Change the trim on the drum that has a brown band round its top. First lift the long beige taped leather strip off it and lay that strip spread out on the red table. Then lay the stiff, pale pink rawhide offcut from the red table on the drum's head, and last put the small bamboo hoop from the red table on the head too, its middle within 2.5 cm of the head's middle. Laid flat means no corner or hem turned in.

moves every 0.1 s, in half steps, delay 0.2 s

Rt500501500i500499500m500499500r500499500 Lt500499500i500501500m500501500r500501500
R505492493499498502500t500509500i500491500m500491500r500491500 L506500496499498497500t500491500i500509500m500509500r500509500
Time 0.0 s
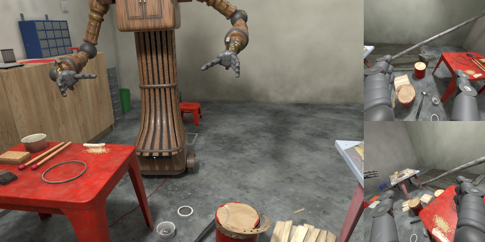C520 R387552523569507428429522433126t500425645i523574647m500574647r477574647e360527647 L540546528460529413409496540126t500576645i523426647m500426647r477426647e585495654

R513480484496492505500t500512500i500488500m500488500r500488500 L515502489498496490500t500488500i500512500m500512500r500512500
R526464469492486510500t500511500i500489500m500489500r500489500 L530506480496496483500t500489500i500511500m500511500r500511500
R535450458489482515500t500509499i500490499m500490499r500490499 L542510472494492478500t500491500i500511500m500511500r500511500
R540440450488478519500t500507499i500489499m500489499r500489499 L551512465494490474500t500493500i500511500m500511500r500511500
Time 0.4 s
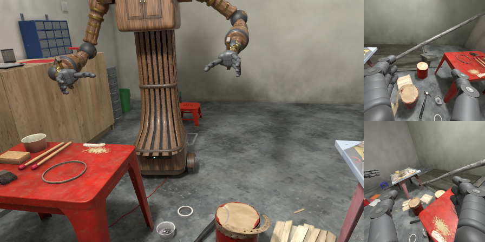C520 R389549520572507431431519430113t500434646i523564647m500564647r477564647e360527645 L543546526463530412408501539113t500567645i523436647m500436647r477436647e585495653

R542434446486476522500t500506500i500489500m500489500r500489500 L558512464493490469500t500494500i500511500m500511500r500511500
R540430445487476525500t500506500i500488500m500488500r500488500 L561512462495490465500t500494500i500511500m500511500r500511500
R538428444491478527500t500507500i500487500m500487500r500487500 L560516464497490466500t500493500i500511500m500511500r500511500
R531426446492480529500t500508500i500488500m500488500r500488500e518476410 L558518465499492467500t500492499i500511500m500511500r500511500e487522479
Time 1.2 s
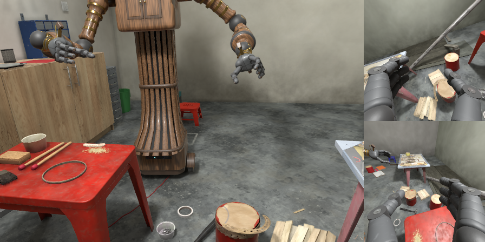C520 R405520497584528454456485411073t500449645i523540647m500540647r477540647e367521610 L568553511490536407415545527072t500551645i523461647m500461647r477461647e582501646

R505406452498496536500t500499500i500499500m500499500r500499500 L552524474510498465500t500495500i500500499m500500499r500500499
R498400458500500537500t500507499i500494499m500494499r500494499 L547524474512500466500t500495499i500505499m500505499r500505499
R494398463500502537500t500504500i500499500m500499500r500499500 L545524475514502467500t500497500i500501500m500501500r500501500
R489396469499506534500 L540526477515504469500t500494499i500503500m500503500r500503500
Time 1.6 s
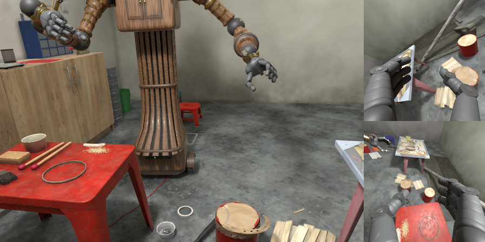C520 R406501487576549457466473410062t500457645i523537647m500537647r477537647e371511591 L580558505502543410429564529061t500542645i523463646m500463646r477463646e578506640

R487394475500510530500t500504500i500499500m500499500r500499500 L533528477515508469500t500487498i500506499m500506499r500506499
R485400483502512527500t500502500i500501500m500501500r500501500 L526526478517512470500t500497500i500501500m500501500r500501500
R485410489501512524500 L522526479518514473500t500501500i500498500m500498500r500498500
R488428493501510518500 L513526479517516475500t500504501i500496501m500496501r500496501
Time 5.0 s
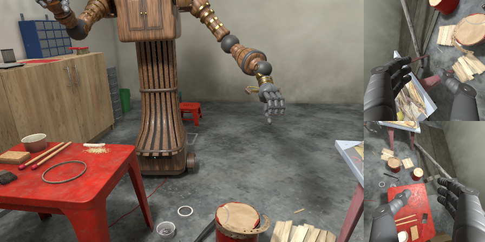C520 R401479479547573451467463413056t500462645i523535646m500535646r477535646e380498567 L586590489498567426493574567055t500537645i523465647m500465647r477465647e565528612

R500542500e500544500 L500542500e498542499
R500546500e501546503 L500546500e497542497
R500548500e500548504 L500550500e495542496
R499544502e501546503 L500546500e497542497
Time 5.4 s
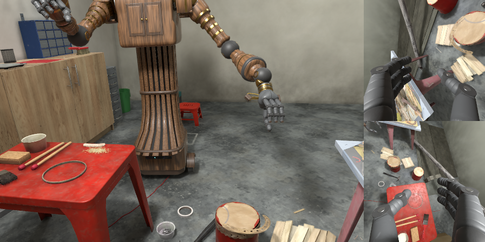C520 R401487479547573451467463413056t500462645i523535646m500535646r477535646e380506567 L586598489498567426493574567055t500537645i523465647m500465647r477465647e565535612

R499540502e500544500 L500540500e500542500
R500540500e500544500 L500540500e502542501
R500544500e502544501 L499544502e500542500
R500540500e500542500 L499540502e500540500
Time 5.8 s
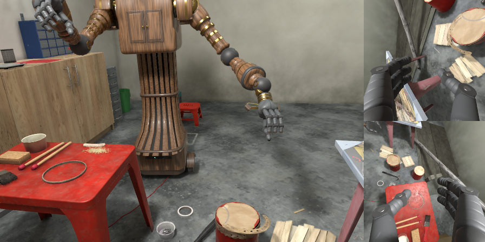C520 R400497479547573451467463413056t500462645i523535646m500535646r477535646e380516568 L586608489498567425493574567055t500537645i523465647m500465647r477465647e565545612

R500538500e500542500 L500538500e500538500
R499538502e500540500 L502536501e501540498
R500538500e500540500 L500536500e502540501
R500538500e500542500 L500540500e500540500
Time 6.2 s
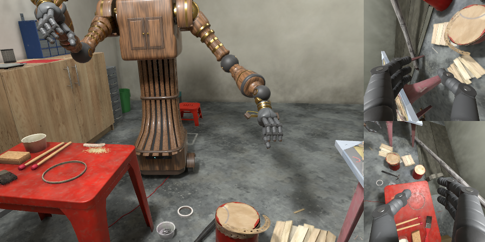C520 R401507479547573451467463413056t500462645i523535646m500535646r477535646e380525568 L586617489498567426493574567055t500537645i523465647m500465647r477465647e565554612

R502538501e500542500 L500540500e500540500
R500542500e501544503 L500542500e500540500
R500540500e500542500 L500540500e500540500
R499540502e500542500 L500538500e500540500
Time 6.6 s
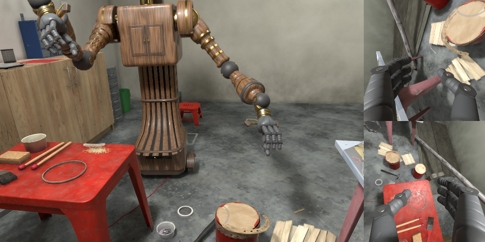C520 R401516479547573451467463413056t500462645i523535646m500535646r477535646e380534568 L586626489498567426493574567055t500537645i523465647m500465647r477465647e565563612

R499538502e500542500 L500538500e502540501
R500542500e500544500 L499542502e500542500
R500540500e500542500 L499542502e500542500
R500538500e500542500 L500540500e500540500
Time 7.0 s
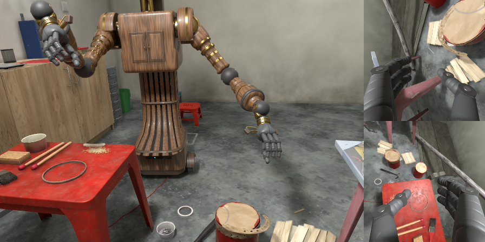C520 R401525479547573451467463413056t500462645i523535646m500535646r477535646e380543568 L586635489498567426493574567055t500537645i523465647m500465647r477465647e565572611

R500536500e500540500 L500538500e502540501
R500542500e500544500 L500540500e500540500
R499542502e500544500 L500540500e500540500
R499542502e499544502 L500540500e501540498
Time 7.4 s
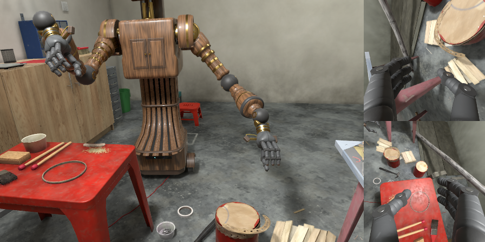C520 R401533479547573451467463413056t500462645i523535646m500535646r477535646e380552568 L586644489498567426493574567055t500537645i523465647m500465647r477465647e565581612

R500538500e500542500 L500538500e500540500
R500536500e501540498 L500538500e502540501
R500538500e500542500 L500540500e502540501
R500542500e500544500 L502540501e500540500
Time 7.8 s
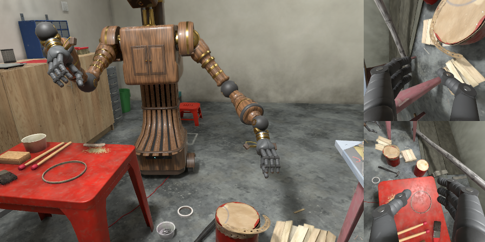C520 R400543479547573451467463413056t500462645i523535646m500535646r477535646e380561568 L586653489498567426493574567055t500537645i523465647m500465647r477465647e565590612

R500542500e502544501 L500540500e500540500
R500540500e500542500 L500540500e500540500
R500540500e500542500 L500542500e500540500
R499538502e500542500 L500540500e500540500
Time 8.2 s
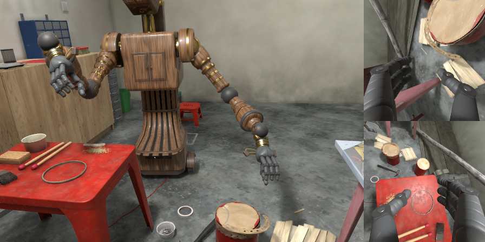C520 R400552479547573451467463413056t500462645i523535646m500535646r477535646e380570568 L586662489498567426493574567055t500537645i523465647m500465647r477465647e565599612

R499538502e500542500 L499538502e502540501
R500540500e502542501 L499540502e500540500
R500538500e502540501 L500538500e500540500
R502540501e500542500 L500538500e501540498
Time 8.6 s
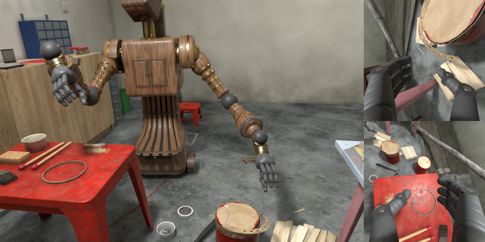C520 R400561479547573451467463413056t500462645i523535646m500535646r477535646e380579568 L586671489498567426493574567055t500537645i523465647m500465647r477465647e565608612

R500538500e500542500 L500538500e500540500
R500536500e500540500 L500536500e502540501
R500532500e501536498 L500532500e504538502
R500526500e501532498 L500526500e506536502
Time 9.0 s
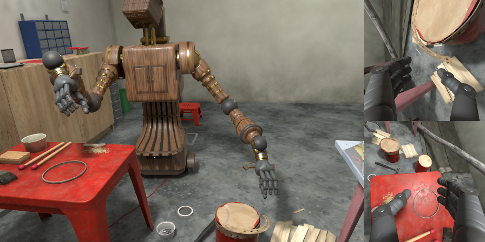C520 R401570479547573451467463413056t500462645i523535646m500535646r477535646e380588568 L586680489498567426493574567055t500537645i523465647m500465647r477465647e565617612

R500520500e501524498 L500520500e504526502
R499514502e500516500 L500514500e500516500
Le500506500
hold
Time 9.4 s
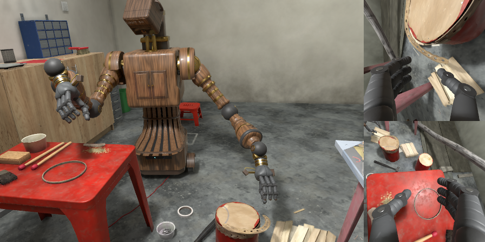C520 R401576479547573451467463413056t500462645i523535646m500535646r477535646e380594567 L586686489498567426493574567055t500537645i523465647m500465647r477465647e566624612

hold
L500502500
L502502501
hold
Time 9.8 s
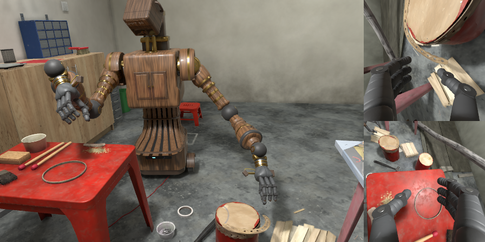C520 R400576479547573451467463413056t500462645i523535646m500535646r477535646e380595567 L586687489498567426493574567055t500537645i523465647m500465647r477465647e565625612

L499510502501500498500
L496528505502498496500
L491546505500496494500
L491560505499494491500
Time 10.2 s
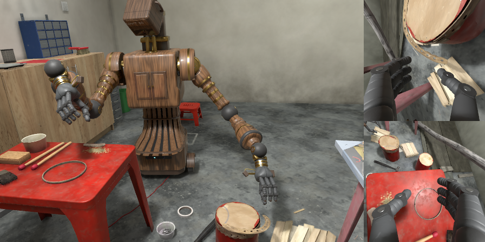C520 R401576479547573451467463413056t500462645i523535646m500535646r477535646e380595567 L586688489498567426494574567055t500537645i523465647m500465647r477465647e565625612

L493562506499494491500
L496552505500496494500
L497540501
R500500500 L500536496501498498500
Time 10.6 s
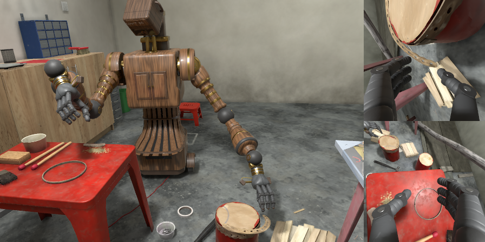C520 R401576479547573451467463413056t500462645i523535646m500535646r477535646e380595567 L584700490505567426495574567055t500537645i523465647m500465647r477465647e559629610

L500526489
L498506478
L501492472
L500490474
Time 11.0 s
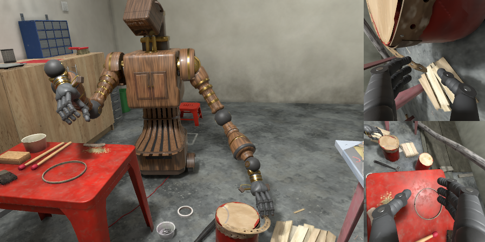C520 R401577479547573451467463413056t500462645i523535646m500535646r477535646e380595567 L584708489507567426496574567055t500537645i523465647m500465647r477465647e554629604

L499492482
L499496491
hold
L500498500
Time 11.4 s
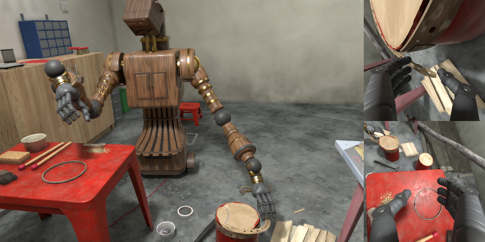C520 R401577479547573451467463413056t500462645i523535646m500535646r477535646e380595567 L584706484507567426496574567055t500537645i523465647m500465647r477465647e552627598

Lt500495500i500505500m500505500r500505500
hold
Lt500495500i500505500m500505500r500505500
Lt500495500i500505500m500505500r500505500
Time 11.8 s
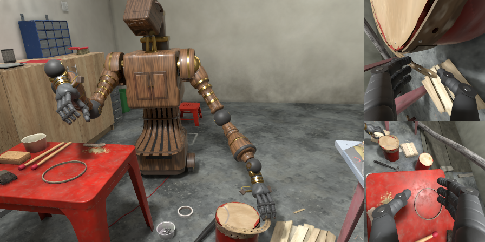C520 R401577479547573451467463413056t500462645i523535646m500535646r477535646e380595567 L584706484507567426496574567054t500537645i523465647m500465647r477465647e552627598

Lt500495500i500505500m500505500r500505500
Lt500495500i500506500m500506500r500506500
Lt500495500i500505500m500505500r500505500
Lt500495500i500505500m500505500r500505500
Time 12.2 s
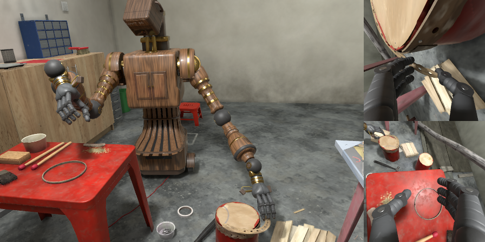C520 R401577479547573451467463413056t500462645i523535646m500535646r477535646e380595567 L584706484507567426496574567042t500531645i523471647m500471647r477471647e552627598

Lt500495500i500505500m500506500r500505500
Lt500495500i500506500m500506500r500506500
Lt500495500i500505500m500506500r500505500
Lt500495500i500506500m500506500r500506500
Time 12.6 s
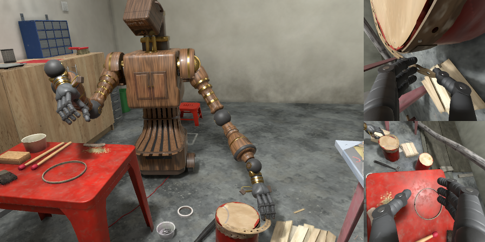C520 R401577479547573451467463413056t500462645i523535646m500535646r477535646e380595567 L584706484507567426496574567031t500526645i523477647m500477647r477477647e552627598

Lt500495500i500506500m500506500r500506500
Lt500494500i500506500m500506500r500506500
Lt500494500i500506500m500506500r500506500
Lt500494500i500506500m500506500r500506500
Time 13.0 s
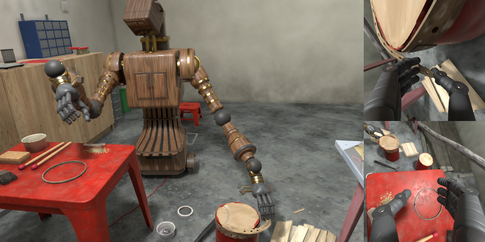C520 R401577479547573451467463413056t500462645i523535646m500535646r477535646e380595567 L584706484507567426496574567020t500521645i523484647m500484647r477484647e552627598

Lt500494500i500506500m500506500r500506500
Lt500494500i500506500m500506500r500506500
Lt500494500i500506500m500506500r500506500
Lt500494499i500506499m500507499r500506499
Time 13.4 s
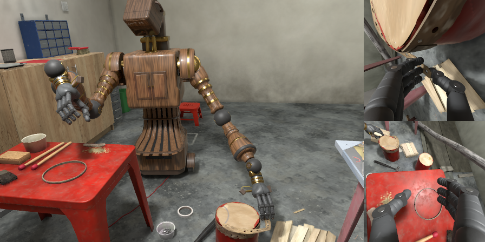C520 R401577479547573451467463413056t500462645i523535646m500535646r477535646e380595567 L584706484507567426496574567007t500515645i523490647m500491647r477490647e552627598

Lt500494500i500506500m500508499r500506500
Lt500493500
Lt500497499i500501500m500504498r500501500
Lt500487494i500506497m500511495r500506497
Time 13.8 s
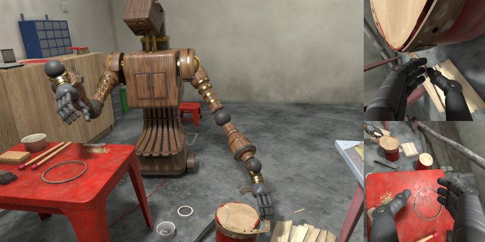C520 R401577479547573451467463413056t500462645i523535646m500535646r477535646e380595567 L584706484507567426496574567000t500511646i523497647m500494648r477497647e552627598

Lt500478488i500511494m500517492r500511494
Lt500472483i500514493m500520490r500514493
Lt500473484i500510495r500510495
hold
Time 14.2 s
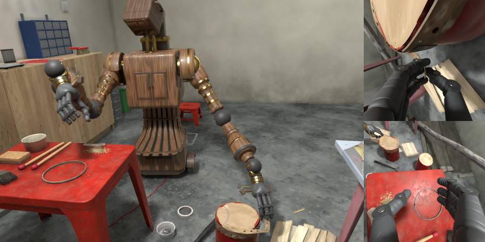C520 R401577479547573451467463413056t500462645i523535646m500535646r477535646e380595567 L584706484507567426496574567000t500509646i523505644m500493649r477505644e552627598

Li500501500r500501500
Lm500522491
hold
hold
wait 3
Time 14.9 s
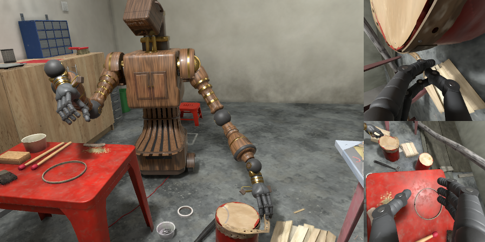C520 R401577479547573451467463413056t500462645i523535646m500535646r477535646e380595567 L584706484507567426496574567000t500507645i523512641m500491649r477512641e552627598

hold
hold
hold
hold
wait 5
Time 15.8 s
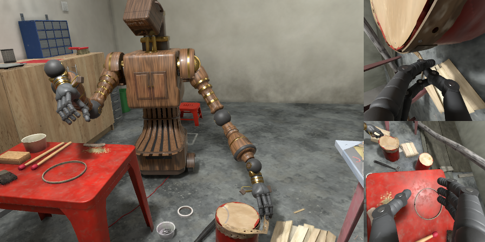C520 R401577479547573451467463413056t500462645i523535646m500535646r477535646e380595567 L584706484507567426496574567000t500506645i523512641m500491649r477512641e552627598

hold
hold
hold
hold
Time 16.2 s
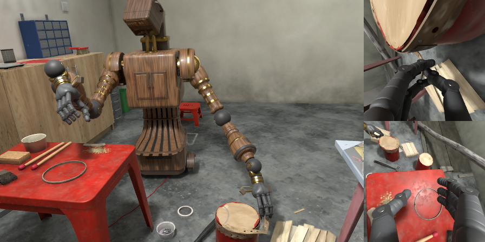C520 R401577479547573451467463413056t500462645i523535646m500535646r477535646e380595567 L584706484507567426496574567000t500505644i523512641m500490649r477512641e552627598

hold
hold
hold
hold
Lt500478486
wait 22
L503480499503502499500
L505460498505502498500
L507444499506504496500
L506438500506504496500
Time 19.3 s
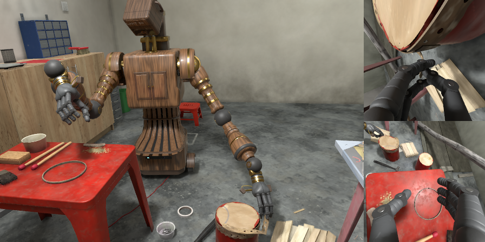C520 R400577479547573451467463413056t500462645i523535646m500535646r477535646e380595567 L584703483507568427497573568000t500504644i523512641m500489650r477512641e553627598

L502432496507504494500
L494428493506506490500
L485418489505508487500
L480410490504508484500
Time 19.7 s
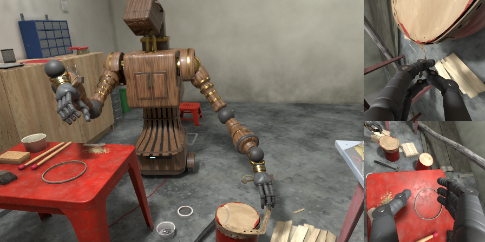C520 R401577479547573451467463413056t500462645i523535646m500535646r477535646e380595567 L586689484508571430502570572000t500504644i523512641m500489650r477512641e559626604

L475408487503508482500
L468410484504510480500m500525489
L457412478504510480500
L450414475503510482500
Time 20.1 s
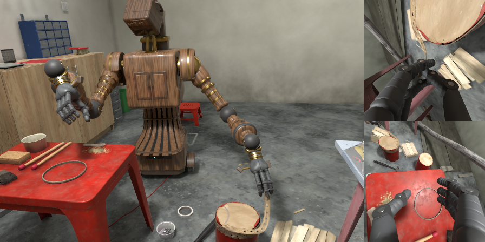C520 R400577479547573451467463413056t500462645i523535646m500535646r477535646e380595567 L581670481513572432515566573000t500503643i523512641m500489650r477512641e562625606

L442420474505510483500
L435426469505510483500
L430434465504508484500
L427444463503508488500t500481488
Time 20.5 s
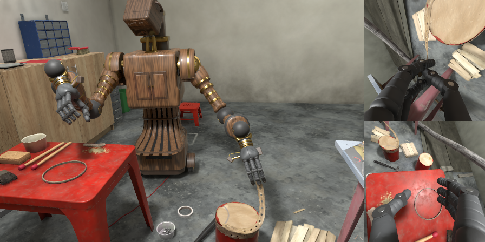C520 R401577479547573451467463413056t500462645i523535646m500535646r477535646e380595567 L569652475518572433530561574000t500503643i523512641m500489650r477512641e557625600

L424452464502508490500
L424458464503508493500
L428458464502508494500
L435456469502506496500
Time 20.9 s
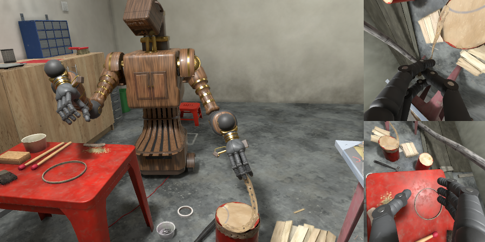C520 R401577479547573451467463413056t500462645i523535646m500535646r477535646e380595567 L553640468521572433540556573000t500502643i523512641m500489650r477512641e544626589

L447456476502504496500
L458454481501504498500
L466452484
L469450485
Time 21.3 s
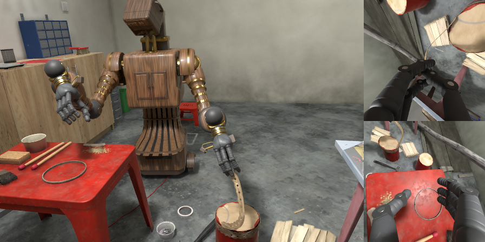C520 R401577479547573451467463413056t500462645i523535646m500535646r477535646e380595567 L540631461521572434544554572000t500502643i523512641m500489650r477512641e531623580

L471448486500500500500
L473448487
L479454489
R503500499 L486468492
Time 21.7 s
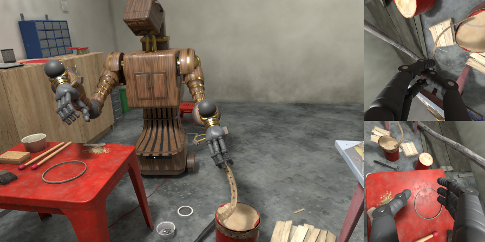C520 R400577479547573451467463413056t500462645i523535646m500535646r477535646e380595567 L533620458520572433545554571000t500502643i523512641m500489650r477512641e525619573

L493482497
L498492499
hold
R500500500
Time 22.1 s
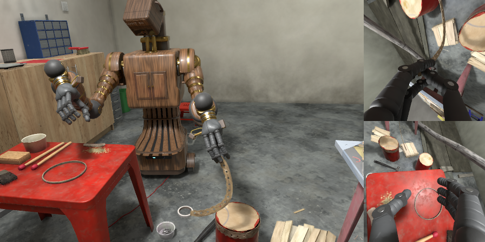C520 R400577479547573451467463413056t500462645i523535646m500535646r477535646e380595567 L530614456520572434545553572000t500502643i523512641m500489650r477512641e521615569

hold
L497500501
hold
L498498499
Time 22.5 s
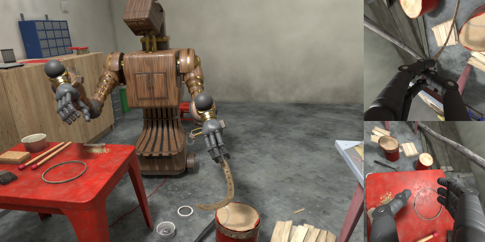C520 R401577479547573451467463413056t500462645i523535646m500535646r477535646e380595567 L530614456520572434545553572000t500502643i523512641m500489650r477512641e521615569

hold
hold
hold
hold
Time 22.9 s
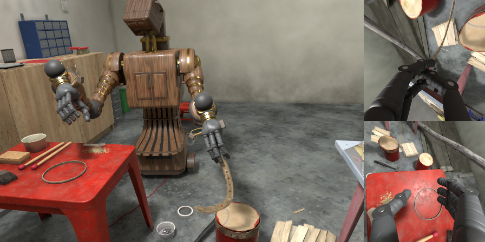C520 R400577479547573451467463413056t500462645i523535646m500535646r477535646e380595567 L530614456520572434545553572000t500502643i523512641m500489650r477512641e521615569

hold
hold
hold
hold
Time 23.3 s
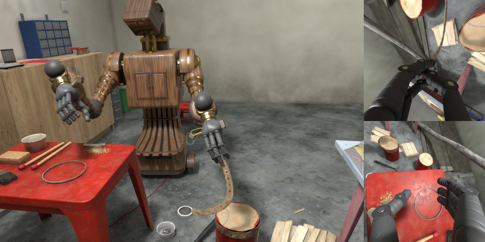C520 R400577479547573451467463413056t500462645i523535646m500535646r477535646e380595567 L530614456520572434545553572000t500502643i523512641m500489650r477512641e521615569

hold
L501498503
hold
R500500500 L500500500
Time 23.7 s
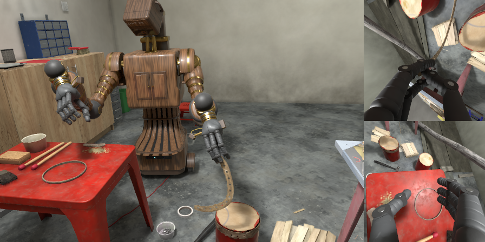C520 R401577479547573451467463413056t500462645i523535646m500535646r477535646e380596567 L530614457520572434545553572000t500502643i523512641m500489650r477512641e521615569

R496500498 L497500497
hold
hold
hold
